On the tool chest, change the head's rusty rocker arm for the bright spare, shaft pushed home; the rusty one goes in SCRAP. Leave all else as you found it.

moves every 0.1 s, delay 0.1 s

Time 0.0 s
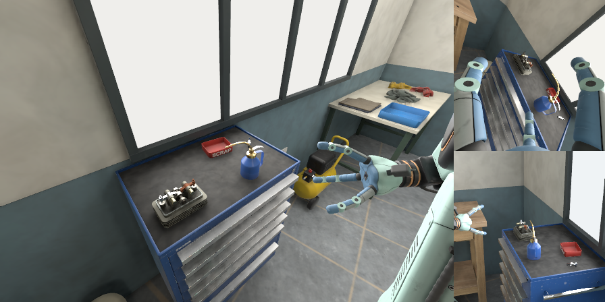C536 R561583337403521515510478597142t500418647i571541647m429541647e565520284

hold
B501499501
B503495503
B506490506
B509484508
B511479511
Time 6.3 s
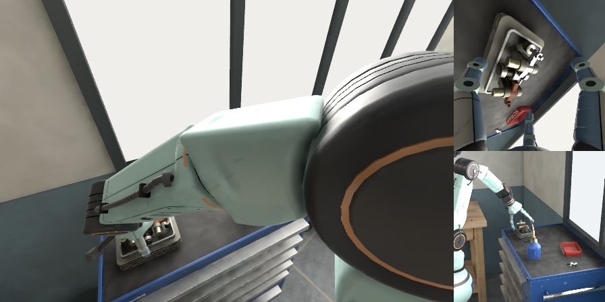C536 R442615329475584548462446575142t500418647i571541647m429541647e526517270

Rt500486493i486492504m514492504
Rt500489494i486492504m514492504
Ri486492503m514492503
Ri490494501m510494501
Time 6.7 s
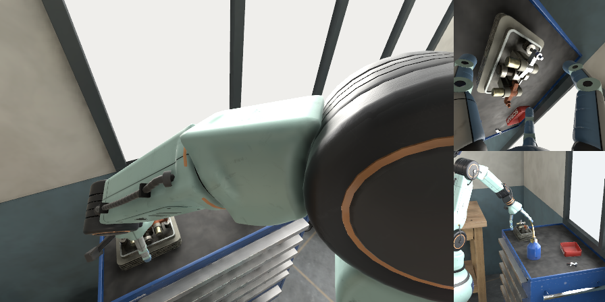C536 R442615329475584548462446575135t500405640i557533650m443533650e526517270

Ri492495500m508495500
Ri493496499m507496499
Ri494496499m506496499
Ri494497498m506497498
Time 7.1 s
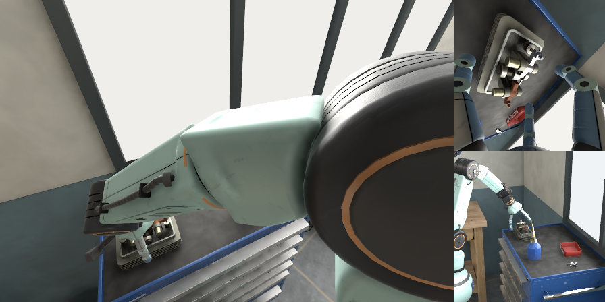C536 R442615329475584548462446575119t500405639i546527650m454527650e526517270

Ri494497498m506497498
Ri494497498m506497498
Ri496497498m504497498
R500501501t500499500
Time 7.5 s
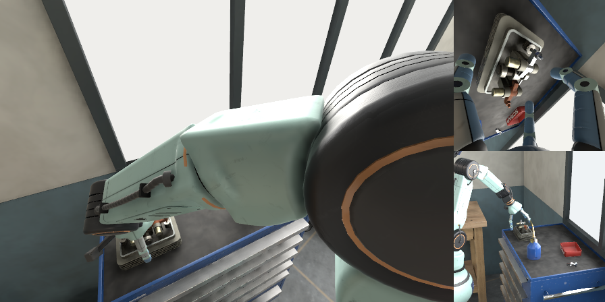C536 R442615329475584548462446575109t500404639i540523647m460523647e526517270

R502505504i499499499m501499499
R504510507500501500500t500498500
R503515505t500499499
R501516502t500499499
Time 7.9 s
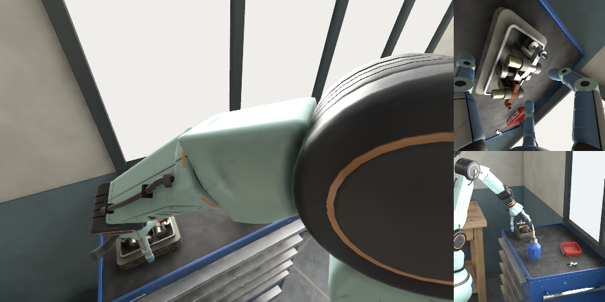C536 R443619331475584548462446575109t500402639i539522647m461522647e524517271

R501514500
R501509500
R502504497
R503501493
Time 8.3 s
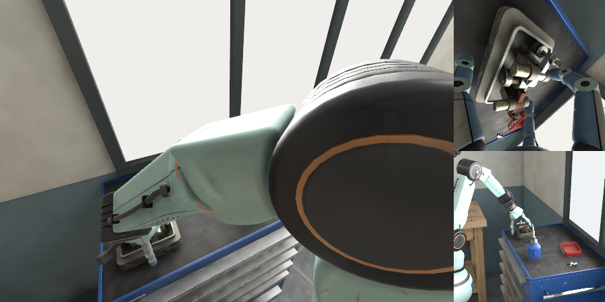C536 R444624330475584548462446575109t500402638i539522646m461522646e523518272

R506500488
R508500484
R511499480i499495500m502495500
R511500479500499500500i498493500m502493500
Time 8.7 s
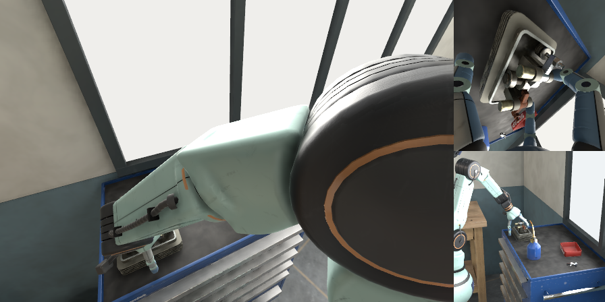C536 R447624324475584548462446575112t500402638i540525647m460525647e526517270

R510500481i497491499m503491499
R509500483i496490499m503490499
R507500486i496491498
R506500489
